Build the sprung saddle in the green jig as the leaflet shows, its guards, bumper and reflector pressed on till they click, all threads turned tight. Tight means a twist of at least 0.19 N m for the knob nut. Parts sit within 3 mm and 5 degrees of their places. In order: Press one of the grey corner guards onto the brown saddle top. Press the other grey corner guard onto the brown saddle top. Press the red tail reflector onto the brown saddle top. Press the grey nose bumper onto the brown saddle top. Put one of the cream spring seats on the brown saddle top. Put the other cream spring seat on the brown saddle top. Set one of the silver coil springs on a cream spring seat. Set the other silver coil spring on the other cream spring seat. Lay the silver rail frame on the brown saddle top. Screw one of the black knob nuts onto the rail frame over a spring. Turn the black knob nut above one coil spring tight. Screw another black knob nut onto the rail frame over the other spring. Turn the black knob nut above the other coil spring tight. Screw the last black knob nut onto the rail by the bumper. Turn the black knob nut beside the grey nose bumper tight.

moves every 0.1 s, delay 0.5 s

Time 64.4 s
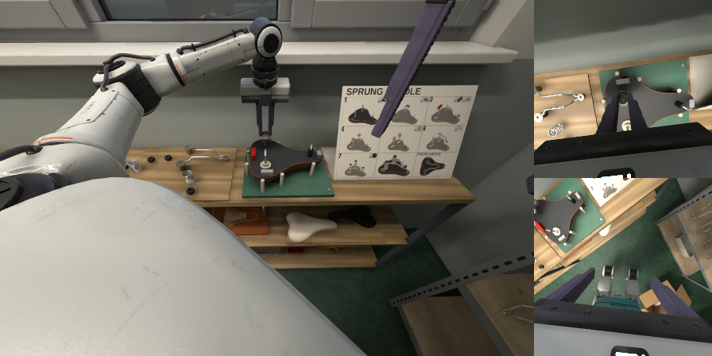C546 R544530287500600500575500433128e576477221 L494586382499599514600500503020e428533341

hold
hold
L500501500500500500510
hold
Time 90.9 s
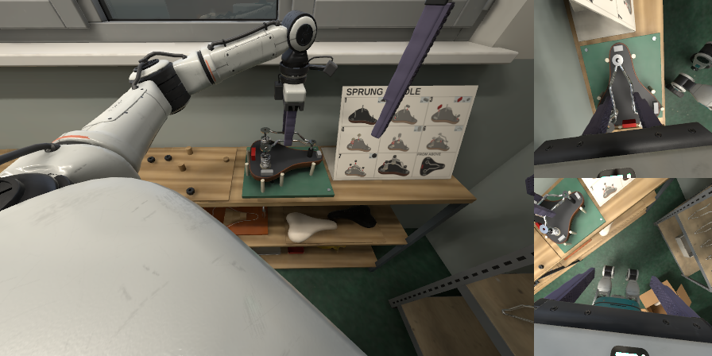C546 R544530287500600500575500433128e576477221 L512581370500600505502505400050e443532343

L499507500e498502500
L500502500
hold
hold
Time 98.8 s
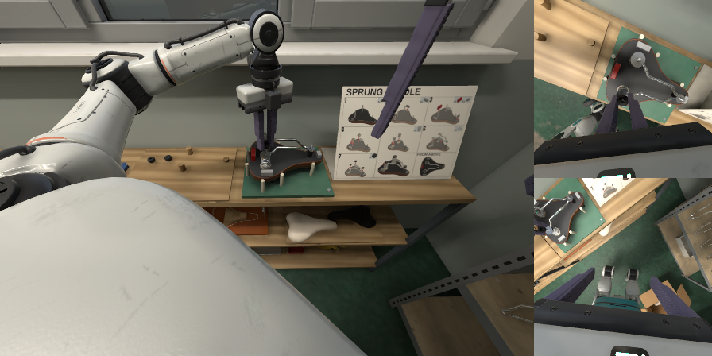C546 R544530287500600500575500433128e576477221 L495580358499600500585500553022e425531340

L500505500
L500503500
L500502500500500500500
hold
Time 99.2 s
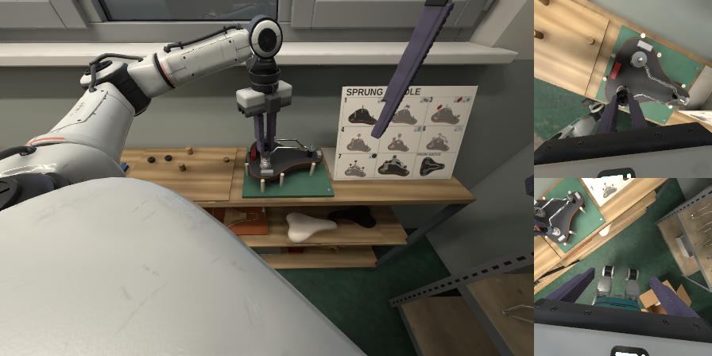C546 R544530287500600500575500433128e576477221 L495582358500600500584500554022e424532340

hold
L500502500500525500500
L500502500500550500500
L500502500500557500500e501499500
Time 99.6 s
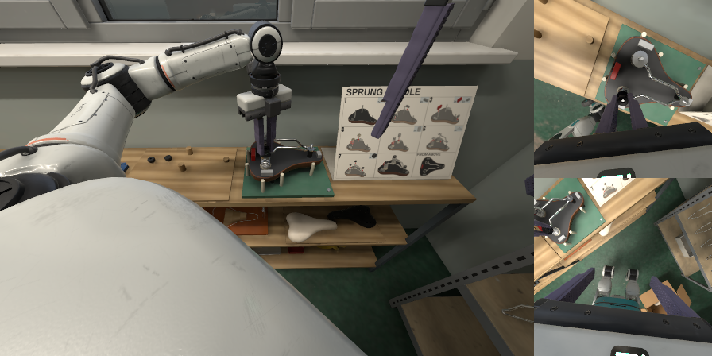C546 R544530287500600500575500433128e576477221 L495583358500600500584500554022e424533340

L500502500500558500500
L500502500500558500500
L500502500500558500500
L500502500499559500500
L500502500499559500500e499498499
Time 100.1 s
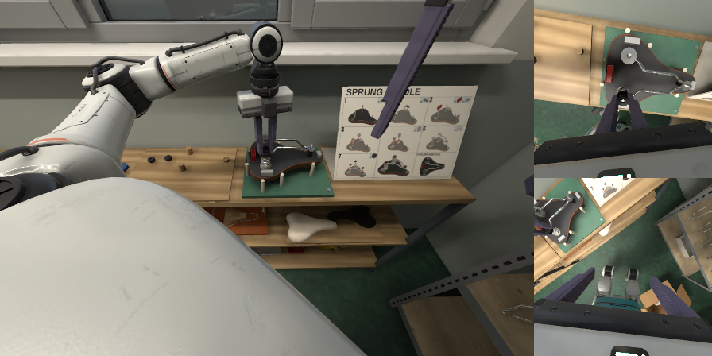C546 R544530287500600500575500433128e576477221 L495583358500600500600500498022e424533340

L499501500500558499500
L499501500499558500500
L499501500499558500500
L500502500500558499500
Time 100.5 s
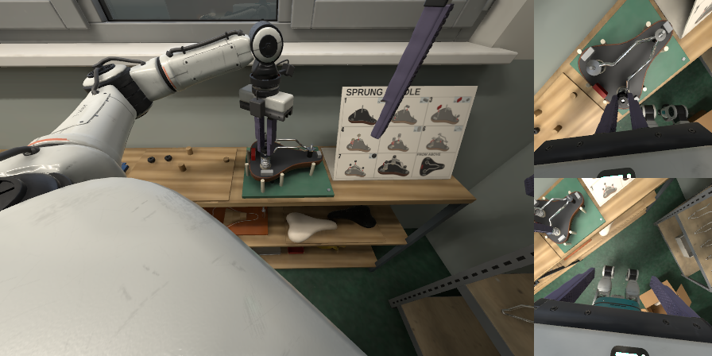C546 R544530287500600500575500433128e576477221 L495583358500600500570500428022e424534340

L500501500500558500500
L500501501499558500500e499498499
L500501501499558500500
L500501501500557500500
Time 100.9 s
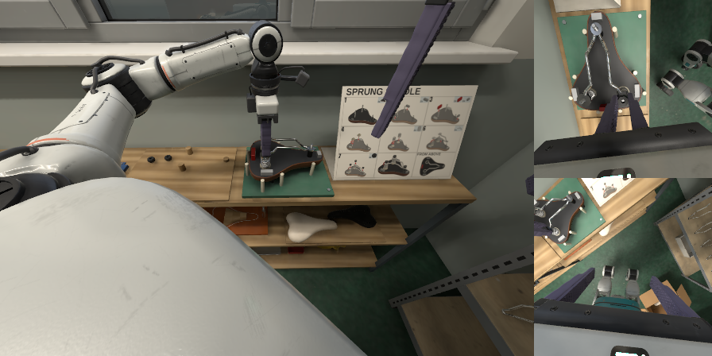C546 R544530287500600500575500433128e576477221 L495583358500600500487500401022e424533340

L500501500500558500500
L500501500499558500500
L500501500499558500500e501500500
L500501501500558500500
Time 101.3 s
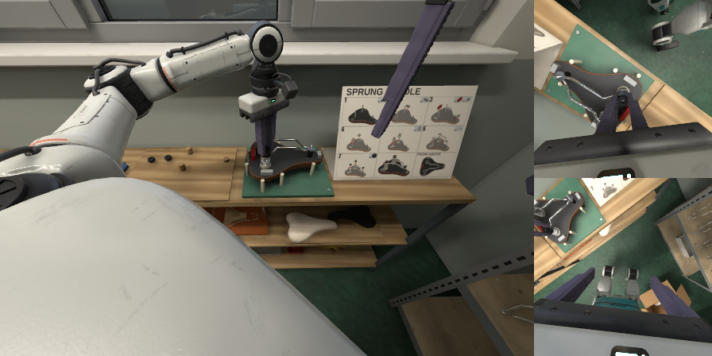C546 R544530287500600500575500433128e576477221 L495583358500600500409500458022e424533340

L500501501500558500500
L501501500499553500510e500500499
L501501500500533500508
hold
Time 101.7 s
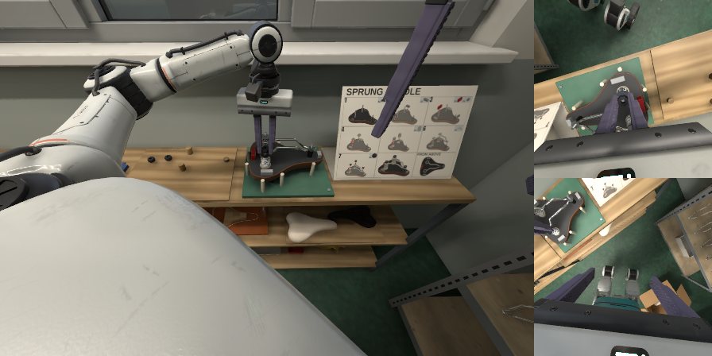C546 R544530287500600500575500433128e576477221 L495583358500600500406500533022e424534340

hold
L500500500499500500500
hold
L500500500500497500500
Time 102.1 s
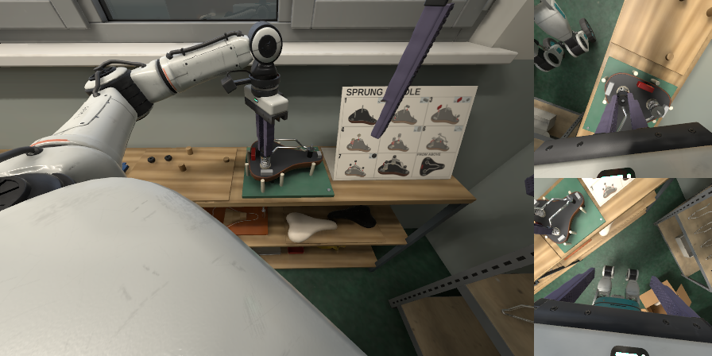C546 R544530287500600500575500434128e576477221 L495584358500600500459500591022e424534340

L500500500501482500500
L500499500500466500500
L500499500500455500500
Re500501500 L500500500500450500500e500497500
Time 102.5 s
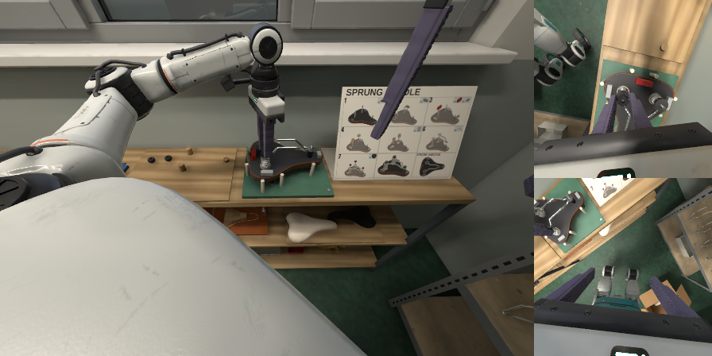C546 R544530287500600500575500433128e576477221 L495584358500600499463501593030e424534340

L500500500500448500500
L500499500500447500500
L500500500500447501500
L500500500500447501500
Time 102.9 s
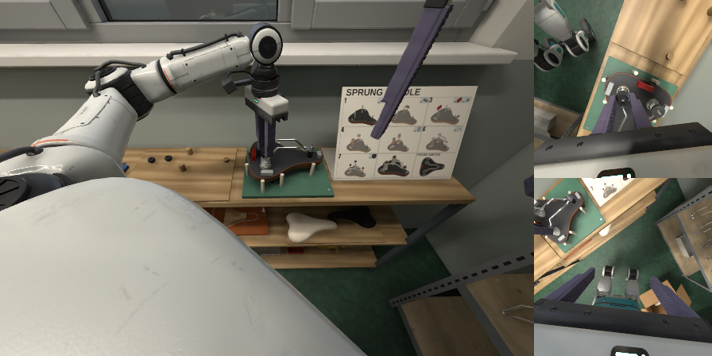C546 R544530287500600500575500433128e576477221 L495584358500600499433501574030e424535340

L500500500500447500500e500497499
L500500500500447500500
L500500500500447500500
L500501500500448500500
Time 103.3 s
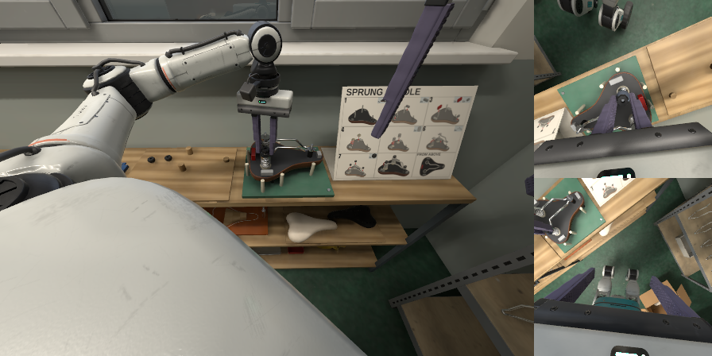C546 R544530287500600500575500433128e576477221 L495583358500600500400500503030e424534340

L500500501500448501500
L500500500500447501500e501497500
L500500500500447500500
L500500500500447500500
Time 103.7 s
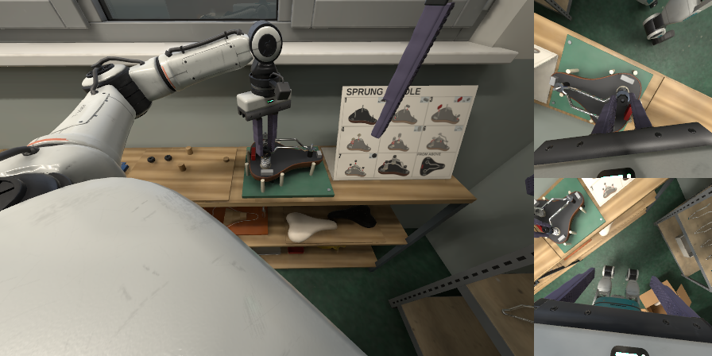C546 R544530287500600500575500433128e576477221 L495583358500600500430500429030e424533340

L500500500500447500500
L500500500500448500500
L500500500500448500500e499496499
L500500500500447500500
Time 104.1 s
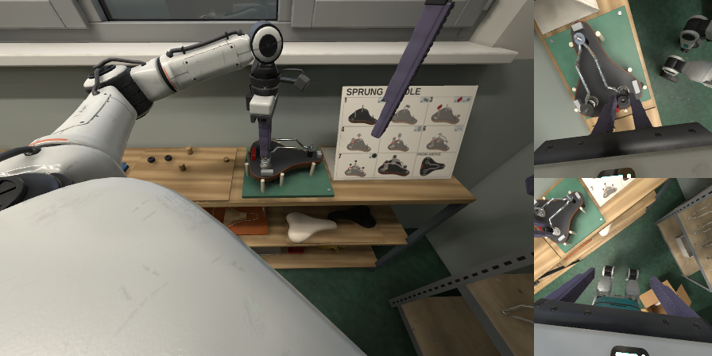C546 R544530287500600500575500434128e576477221 L495584358500600500504500400030e424533340

L500500500500447500500
L500500500499448500500
L500500500500452500500
L500500500500460500500
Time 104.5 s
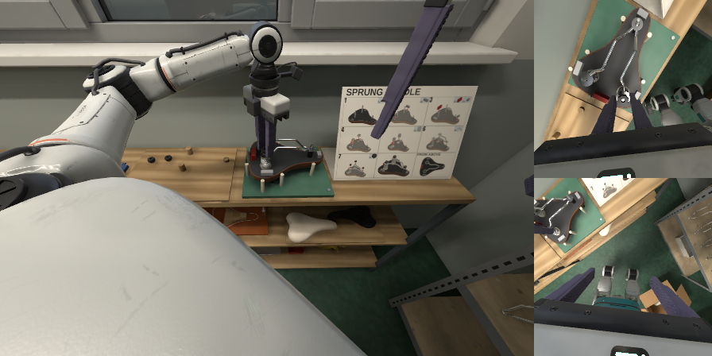C546 R544530287500600500575500433128e576477221 L495584358500600500575500434030e424533340

L500500500500476500500
hold
hold
hold
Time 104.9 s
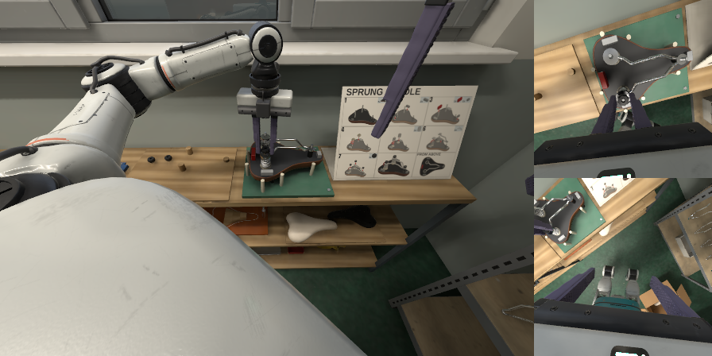C546 R544530287500600500575500433128e576477221 L495583358500600500600500508030e424533340

L500500500500500500470
hold
hold
hold
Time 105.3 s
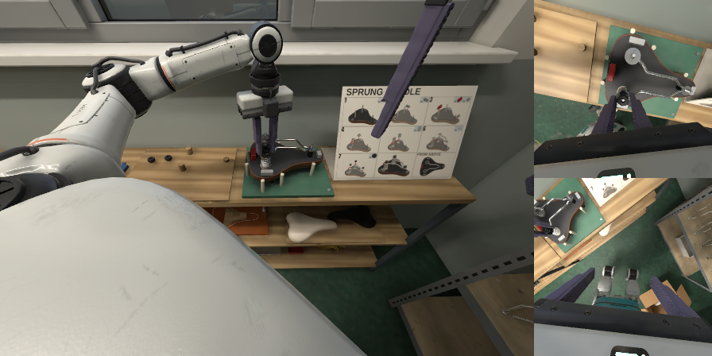C546 R544530287500600500575500433128e576477221 L495583358500600500593500537030e424533340

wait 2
L500500500500513500500
L500500500500536500500e498497499
L500500500500551500500
L500500500500555500500
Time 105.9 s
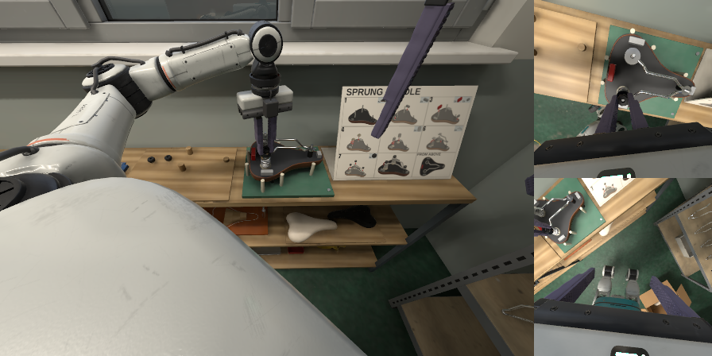C546 R544530287500600500575500433128e576477221 L495583358500600500593500537022e424533340

L500500500499555500500
L499500500499555500500
L499500499500556499500e498498499
L500500499500556499500
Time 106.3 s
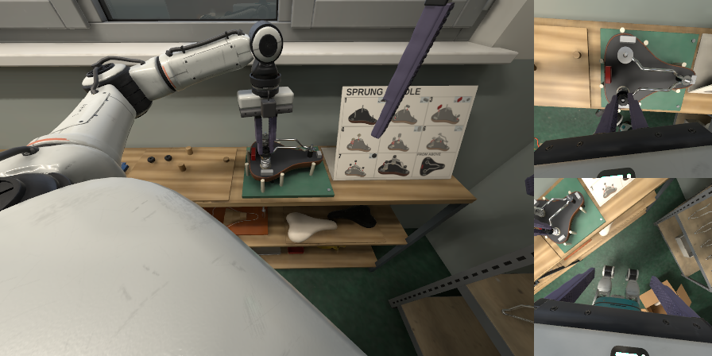C546 R544530287500600500575500433128e576477221 L495583358500600500600500502022e424532340

L500500499499555500500
L500500500499555500500
L500500500499556500500
L500500500499556500500
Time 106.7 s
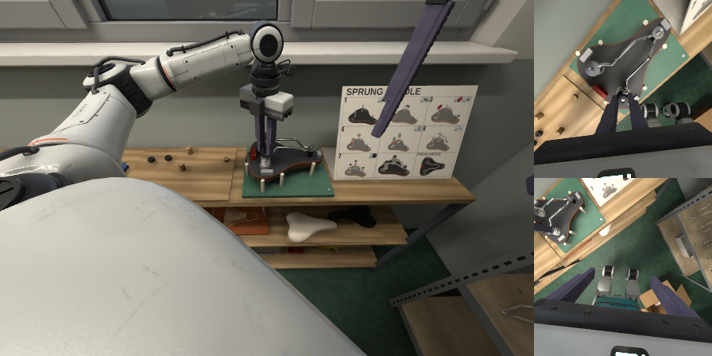C546 R544530287500600500575500433128e576477221 L495583358500600500567500426022e424533340

L499501500499555500500e499497499
L499501500499555500500
L499501500499556500500
L500501500499556500500
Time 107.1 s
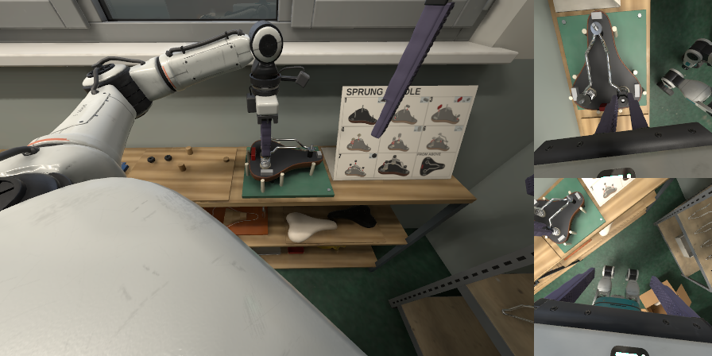C546 R544530287500600500575500433128e576477221 L495583358500600500477500403022e424533340

L500501500499555500500
L500501500499555500500
L500501500499556500500e500498499
L500501500500556500500
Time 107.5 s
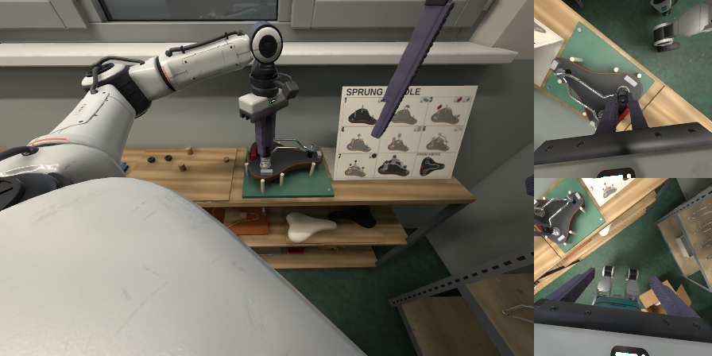C546 R544530287500600500575500433128e576477221 L495583358500600500411500454022e424533340

L500501500500555500500
L501500500499555500500
L501500500500543500510
L501500500500520500508
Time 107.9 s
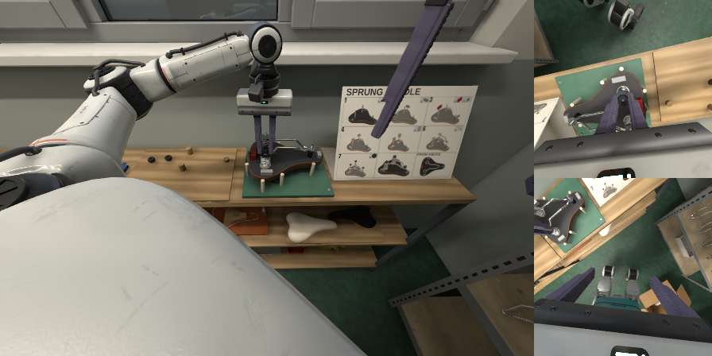C546 R544530287500600500575500433128e576477221 L495583358500600500407500537022e424534340

hold
hold
L500500500500500500500
hold
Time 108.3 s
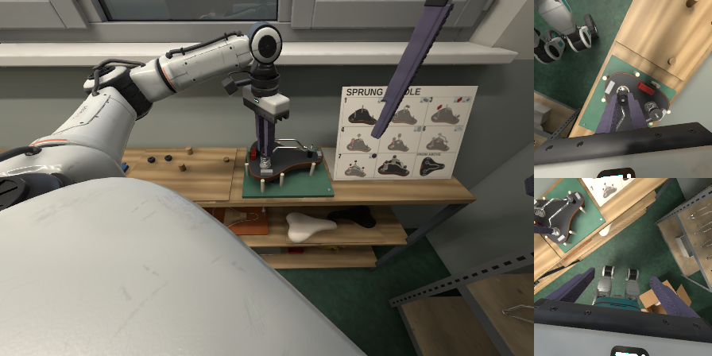C546 R544530287500600500575500433128e576477221 L495584358500600500454500589022e424534340

L500500500500487500500
L500500500500464500500e500498499
L500500500500450500500
L500500500500445500500
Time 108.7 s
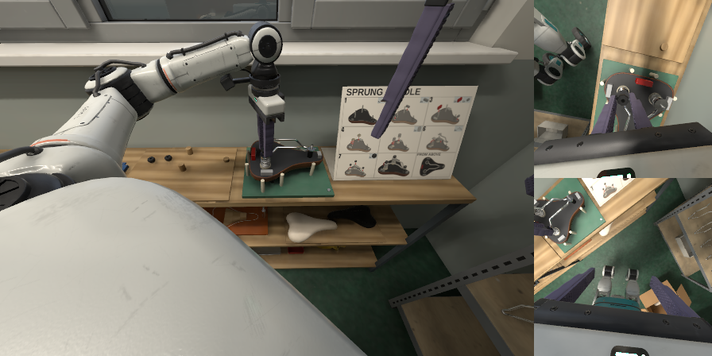C546 R544530287500600500575500433128e576477221 L495584358500600500463500593030e424534340

L500500500500444501500
Re500501500 L500500500500445501500e500497500
L500500500500445500500
L499500500500444500500
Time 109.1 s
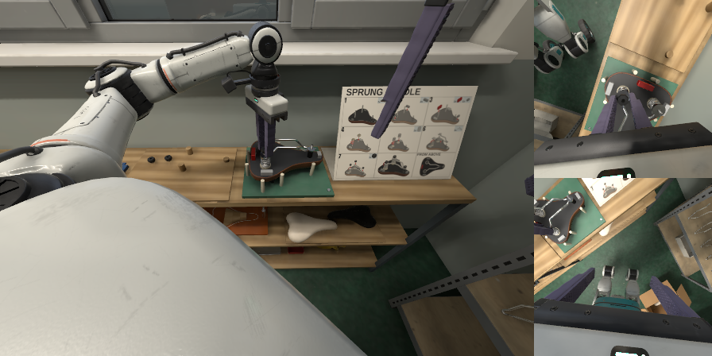C546 R544530287500600500575500434128e576477221 L495584358501600500425500567030e424534340

L500500500500444500500
L500500500500445500500
L500500500500445500500e499497499
L500500500500445501500
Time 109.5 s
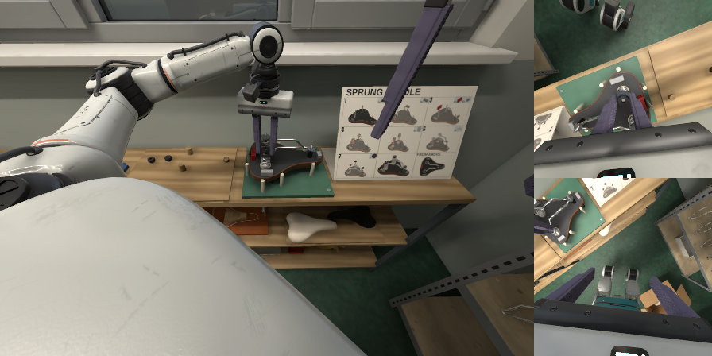C546 R544530287500600500575500433128e576477221 L495583358500600500401500487030e424533340

L500499500500445501500
L500500500500444500500
L500500500500444500500
L500500500500445500500e499497499
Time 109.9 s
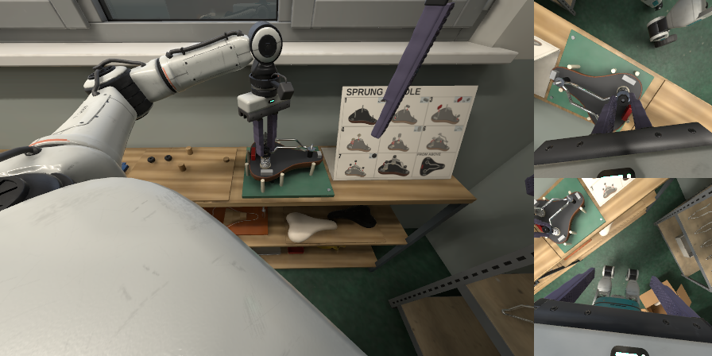C546 R544530287500600500575500433128e576477221 L495584358500600500436500423030e424533340

L500500500500445500500
L500500500500444500500
L500500500500444500500
L500500500500445500500
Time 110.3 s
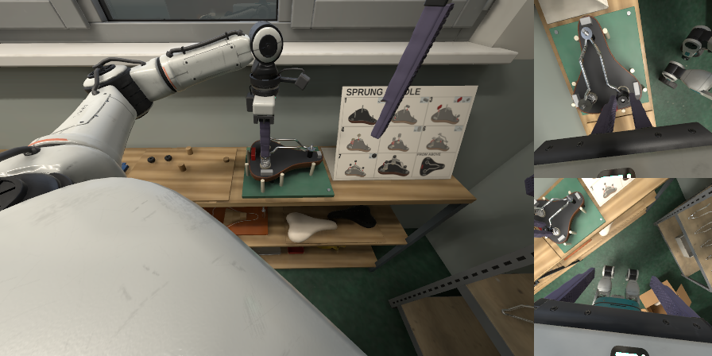C546 R544530287500600500575500433128e576477221 L495583358500600500517500401030e424534340

L500500500500445500500e500498500
L500500500500445500500
L500500500500457500500
L500500500499480500500
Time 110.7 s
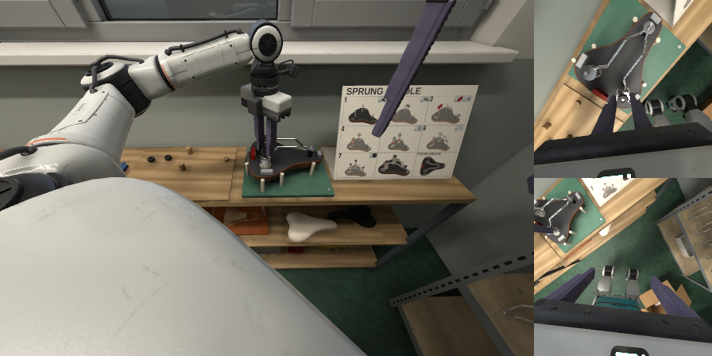C546 R544529287500600500575500433128e576477221 L495583358500600500591500457030e424533340

hold
L500500500500500500500
hold
hold
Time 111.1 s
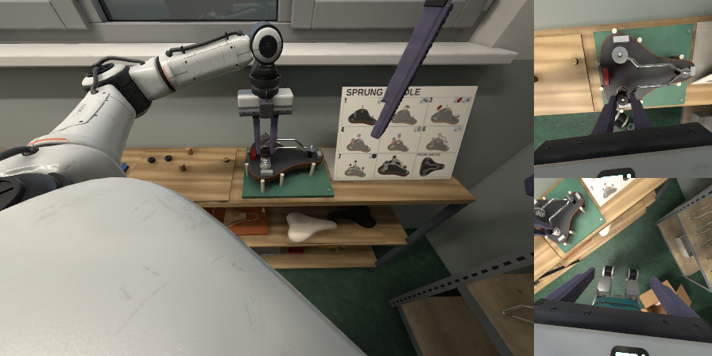C546 R544530287500600500575500434128e576477221 L495584358500600500596500527030e424533340

L500500500500500500470
hold
hold
hold
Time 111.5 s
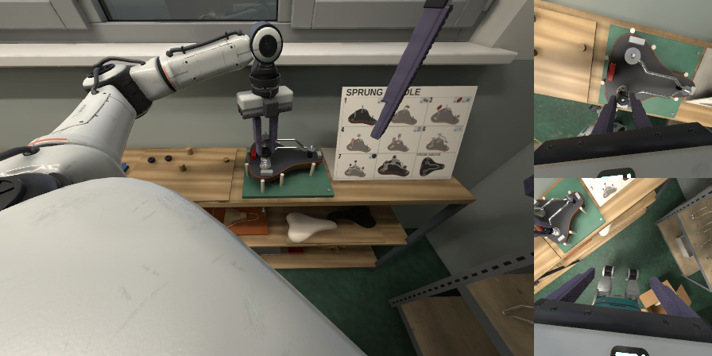C546 R544530287500600500575500433128e576477221 L495584358500600500593500537030e424533340

hold
hold
L500500500500513500500
L500500500500536500500
L500500500500550499500e499497499
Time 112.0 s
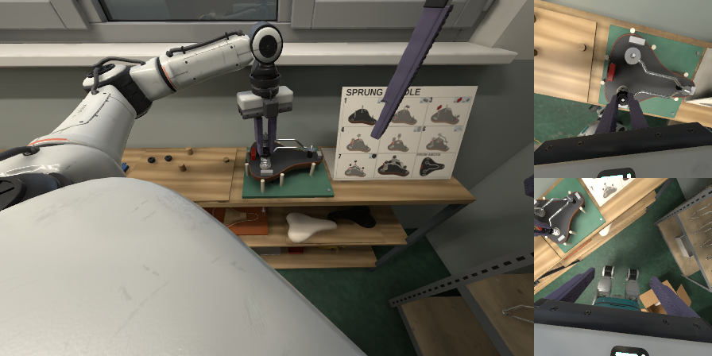C546 R544530287500600500575500433128e576477221 L495584358500600500593500537022e424533340

L500500500500554499500
L500500500500556500500
L500500500500556500500
L500500500500555499500
L500500500499555499500
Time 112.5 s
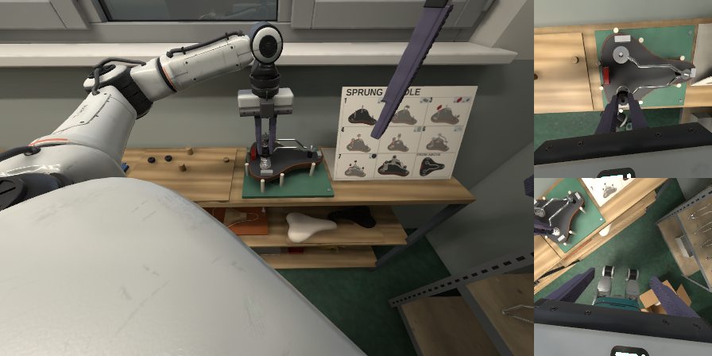C546 R544530287500600500575500433128e576477221 L495583358500600500600500491022e424533340

L500500500499556499500e498498499
L500500499499556499500
L500500499499555500500
L500500499499555500500
